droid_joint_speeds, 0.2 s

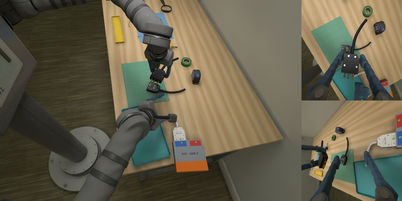R joints 68 36 -78 103 -132 52 49, 610 12 941, 43 62 -66, 25 -78 -57, 83. L joints 93 26 -93 87 -144 122 82, 603 167 988, 12 27 -96, 90 -43 0, 54. Camera 536 -323 1561, 4 51 -86, 100 0 4

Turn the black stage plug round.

[-0.12, 0.08, 0.00, 0.08, 0.18, -0.53, -0.53, 0.33, 0.00, 0.00, 0.00, 0.00, 0.00, 0.00, 0.00, 0.64]
